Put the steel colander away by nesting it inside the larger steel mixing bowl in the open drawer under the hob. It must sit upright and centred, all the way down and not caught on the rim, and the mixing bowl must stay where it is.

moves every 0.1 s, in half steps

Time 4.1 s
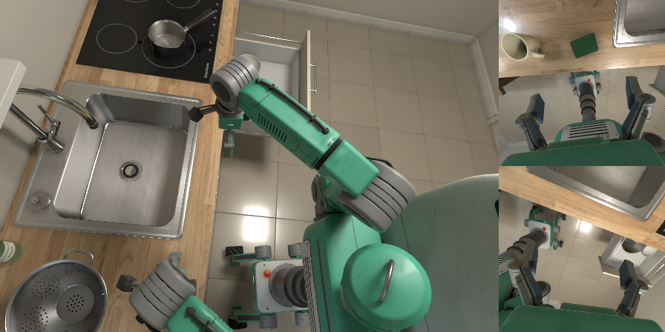C568 R512669337500600500494500600116e578614281 L488675242500600500494500600116e554627188

R503496496500500500497 L503498496
R492500484498504501500 L511498486
R477506465495512504491 L526496470
R461510441494520505500e487506491 L540496454
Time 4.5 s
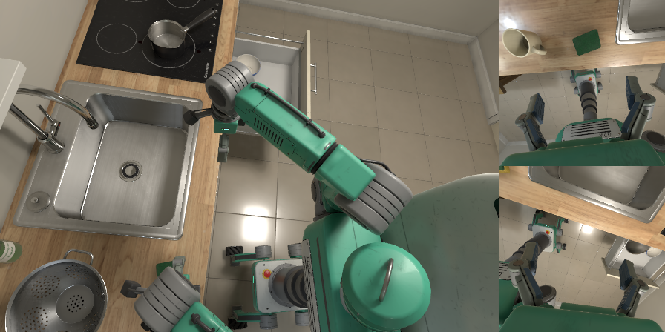C568 R508670332498600498500502600111e576614280 L491675238500600500494500600116e557625186

R449514420490528507485e492502497 L549496444
R443516412488530508500e493500503 L552496438
R441516413486532509494e488502503 L552496438
R439518414486532509500e489500510 L546498447
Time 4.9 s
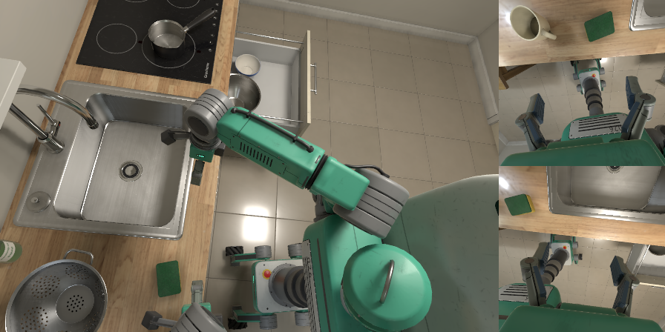C568 R496674313492599490522511597095e575615279 L502675225500600500494500600116e567616173

R439518414486532509495e490496520 L538496458
R438518414486532509500e490496525 L523496474
R439518414486532509494e485496525
R438518414486532509500e480498523 L504498498
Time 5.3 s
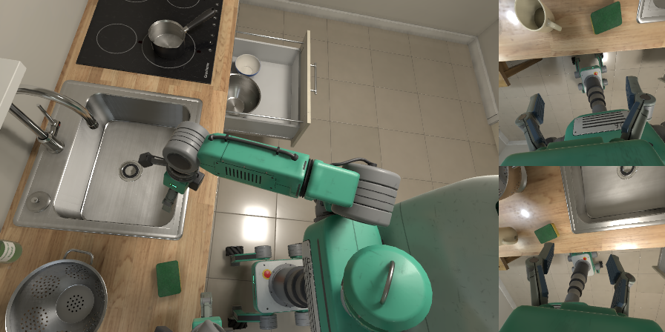C568 R482679295484597484544521587084e573614283 L505675221500600500494500600116e572614168

R438518414486532509493e474500521
R440520415487530510500e469504519
R440520415487530510494e464508517
R440522415486530509500e458514513
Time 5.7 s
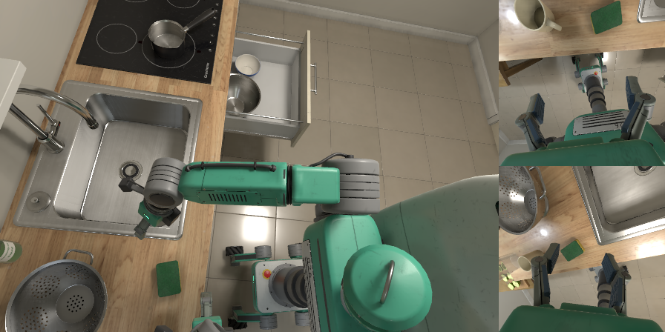C568 R468684276474595480561532573070e567615286 L506675221500600500494500600116e572614168

R439524414486530509493e452518507
R440526415486530509500e449522500
R440526415489528510493e446526494
R440528415489528510500e444532489
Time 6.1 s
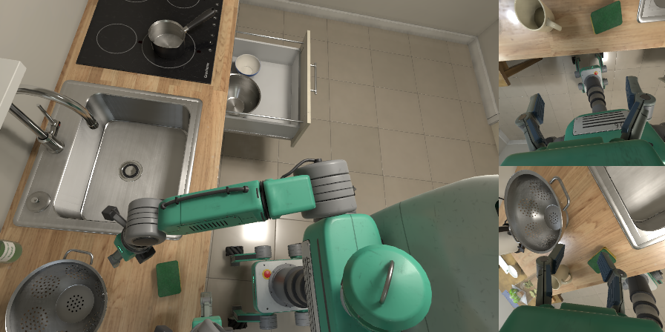C568 R455691258465591479573541555056e557620286 L506675221500600500494500600116e572614168

R441528417489528510496e441538483
R449526429490524507500e449538482
R461520445492518506500e459534484
R476510467494512505500e473522490
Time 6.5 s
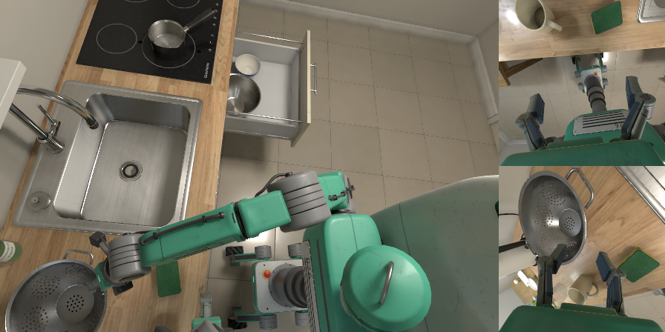C568 R445696244458589479579546540052e547627282 L505675220500600500494500600116e572614168

hold
hold
hold
R503498501
hold
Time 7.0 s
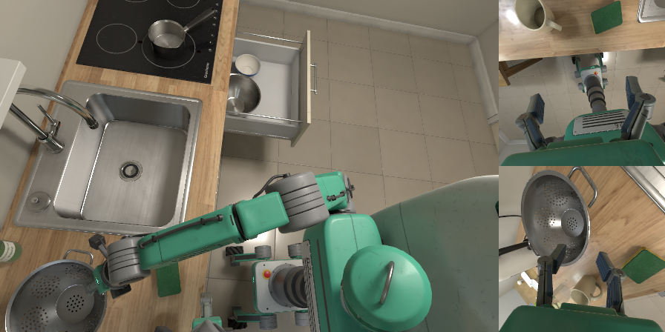C568 R444696243457588479579548538052e546628281 L506675220500600500494500600116e572614168

hold
R504494503 L504496500
L504494500
hold
hold
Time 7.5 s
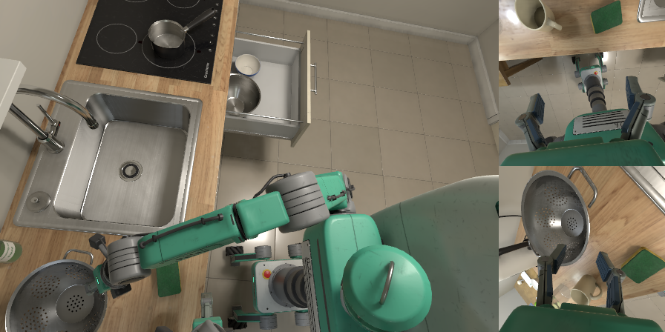C568 R444696243457588479579548538052e546628281 L506675220500600500494500600116e573613168

R502502499500500500495
R496524497
R489548496501500502484
R484560494
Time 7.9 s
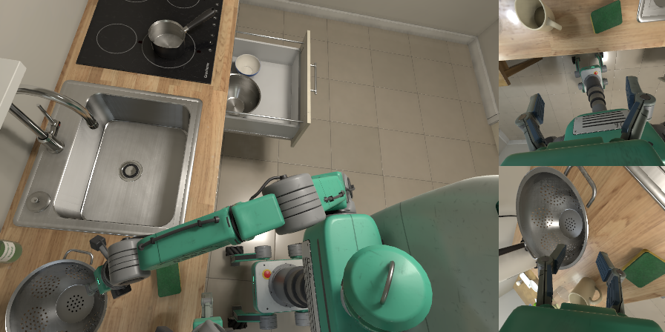C568 R443702243457588479579548539048e544630280 L506675220500600500494500600116e573613168

R481558493500500500478
R483548492
R486536493
R494518496
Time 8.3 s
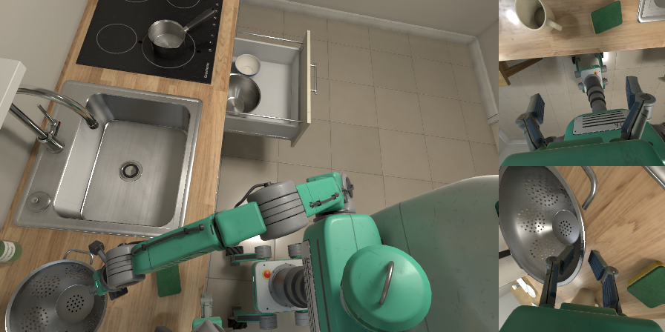C568 R438713241457588479579547539026e538636278 L506675220500600500494500600116e573613168

hold
hold
R502496499500500500474
hold
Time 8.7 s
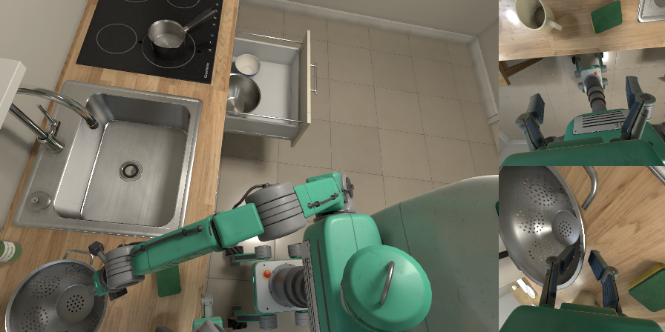C568 R438714241457588479579548539026e537636278 L506675220500600500494500600116e573613168

R503498501
hold
hold
hold
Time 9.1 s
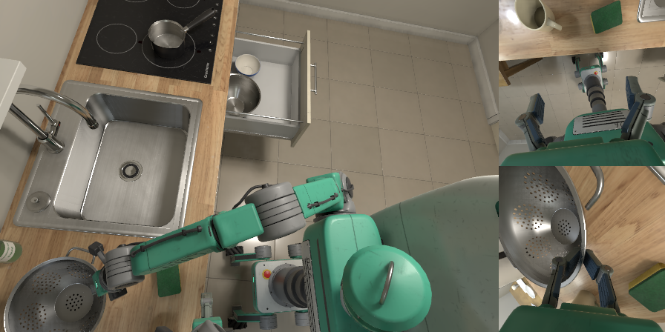C568 R438714241457588480579547539004e537636278 L506675220500600500494500600116e573613168

hold
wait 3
R503494501
hold
hold
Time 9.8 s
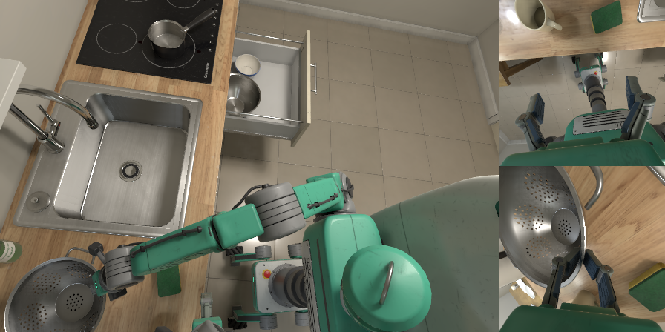C568 R438714241457588480579547539004e537636278 L506675220500600500494500600116e573613168

hold
R512474507
R523452516
R534438526
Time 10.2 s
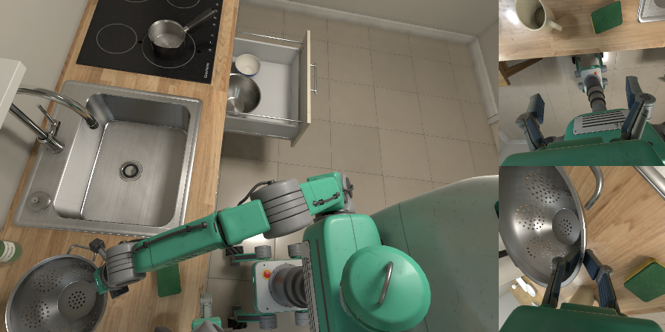C568 R441708243458589480580546539004e540633279 L506675220500600500494500600116e573613168

R545438534
R560450547
R573466556501502502500
R583478563
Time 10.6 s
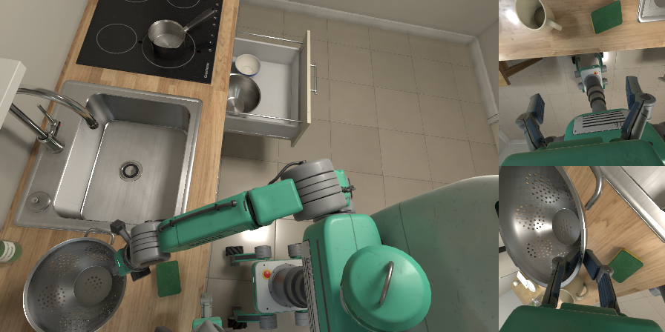C568 R452700252457588480580547538004e552622286 L506675220500600500494500600116e573613168

R586486566502502499500
R589490567502502499500
R583492563
R564492547500502500500
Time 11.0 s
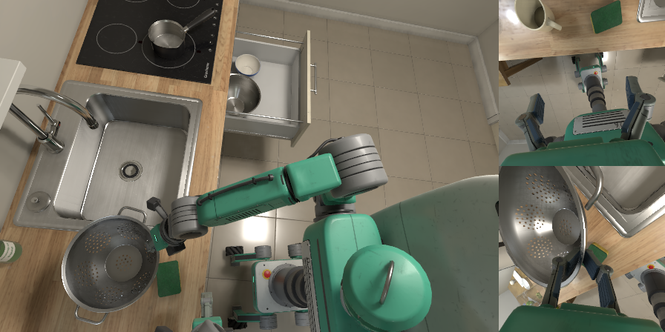C568 R472699267458589482580546538004e568613295 L506675221500600500494500600116e573614168

R544492532
R534496526502502499500e519492540
R533496524e502494590
R533492522e492500619
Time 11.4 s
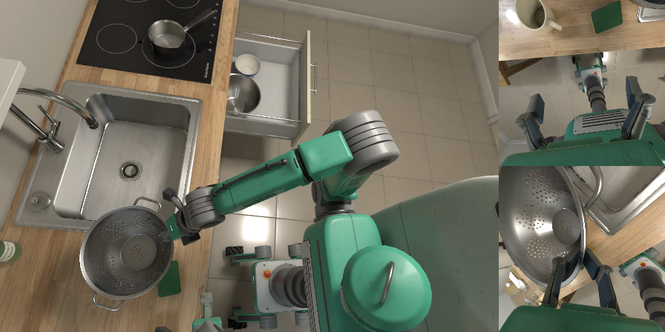C568 R480698273459590484582544537004e573610306 L506675220500600500494500600116e572614168

R536490525e491510630
R543492531e491522635
R533492524499500503500e492522601
Re493514545
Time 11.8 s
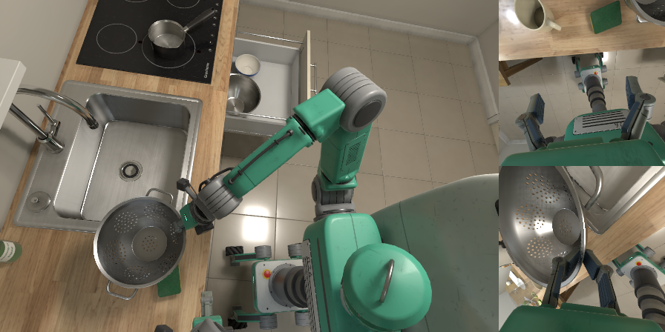C568 R487698279458589483581545537004e573613331 L506675221500600500494500600116e572614168

R504496498
hold
hold
hold
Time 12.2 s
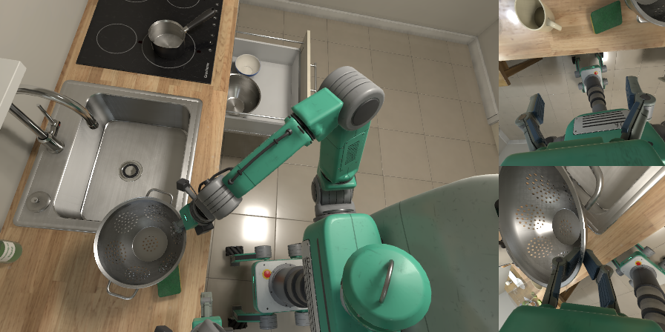C568 R487698278459589483581545537004e572614332 L506675221500600500494500600116e573614168

hold
R503494496
hold
R503494496500500504500
hold
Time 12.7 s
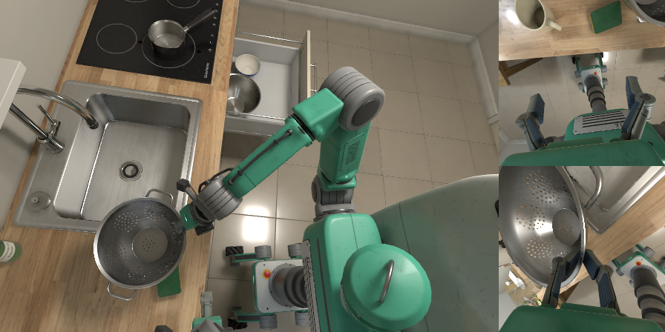C568 R486698278458589483581545537004e572614332 L506675221500600500494500600116e573614168

R504496498499500503500
B500499498
B499495489
B496487473
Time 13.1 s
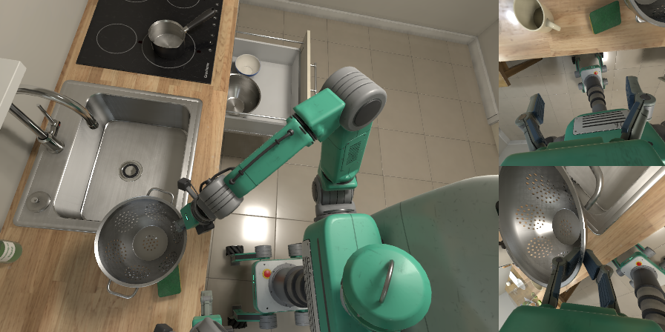C568 R487698280458589484582545536004e574614333 L505675222500600500495500600116e572614169

B494479456
B492473444
B491471438
B491472439
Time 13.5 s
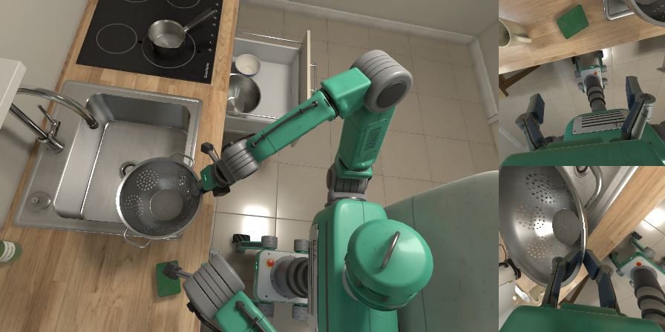C568 R498698309456589491586545523004e592614348 L507675249500600500511500599116e564614187

B493476446
B495482459
B497490476
R497492484
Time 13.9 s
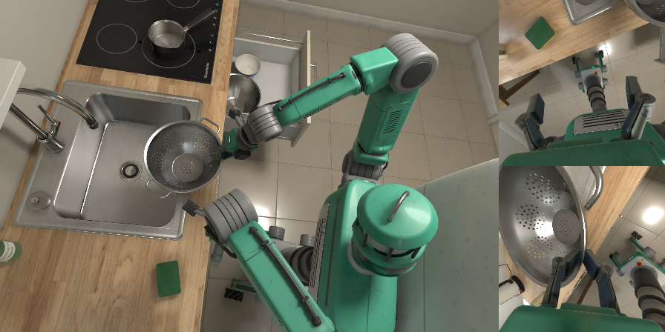C568 R511698332455589496588546511004e608614357 L512675272500600499523501597116e560614200

hold
hold
hold
hold
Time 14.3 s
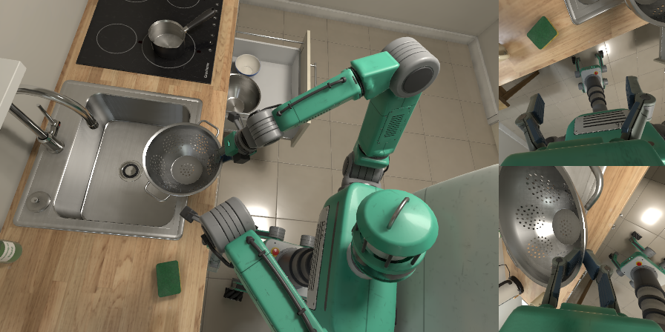C568 R510697329455589497588545512004e608613356 L511675268500600500523500597116e560614199

hold
hold
hold
hold
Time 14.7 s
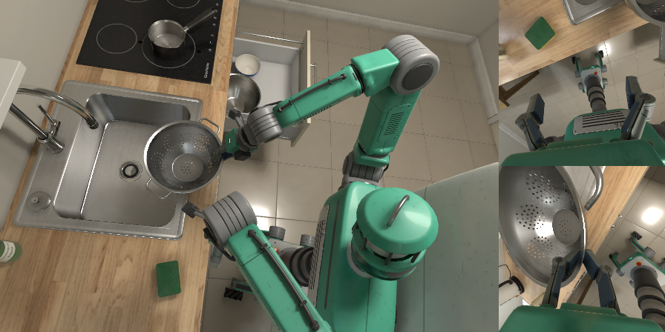C568 R510698331455589496588545511004e608614357 L512675271500600500523500597116e560614200

hold
R519496521e512516546
R537498547500502503500e528538599
R556498571498504504500e546568640
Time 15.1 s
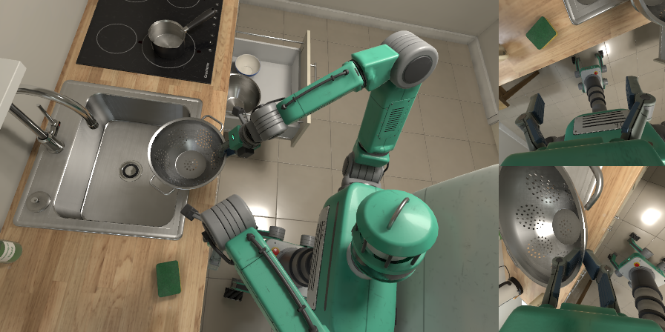C568 R514698336455589497588545511004e612617367 L512675269500600500523500597116e560614200

R565498584500504503500e553598660
R568498590500504503500e556626657
R566500588499504501500e554644637
R566500588499504501500e554662619
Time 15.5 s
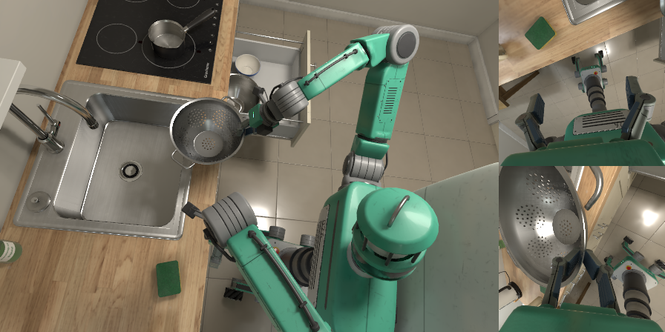C568 R528699355454589498588546508004e625642400 L512675271500600500523500597116e560614200

R567498585500504503500e551668595
R568498584501504501500e549664569
R567498583501502501500e540662547
R565498584501504501500e533656530
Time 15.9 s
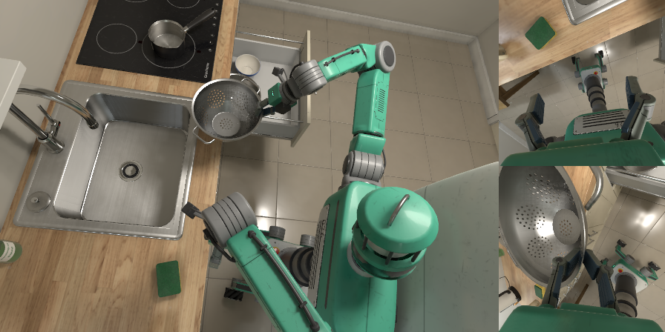C568 R542699375453588499588547505004e636678416 L512675270500600500523500597116e560614200

R567500585501504501500
R566504588501504501500e541620501
R565506587501504501500e542596489 L503498497
R565514587501504501500e549584483
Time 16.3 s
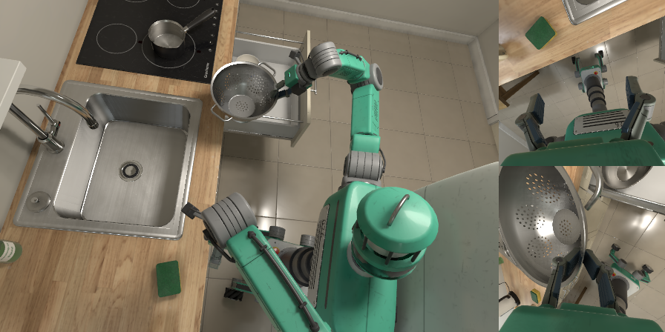C568 R556701394453588501588547502004e644704417 L512675270500600500523500597116e560614200

R562518587501504501500e555568477
R558530585501504501500e557558473
R552538585501504501500e560548470
R550548582501504501500e553546469
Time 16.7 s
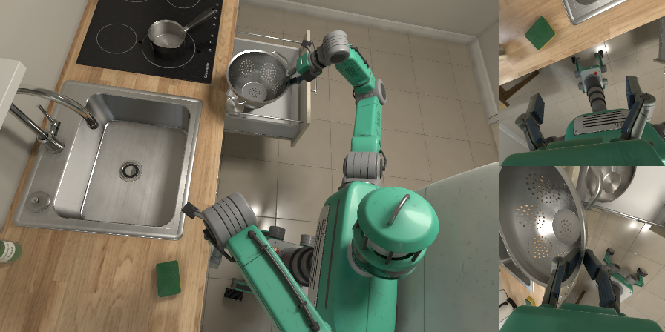C568 R568709414453588502588547499004e656718411 L512675270500600500523500597116e560614200

R544554579503504503500
R539562576503504503500
R533568570501504501500
R529574565
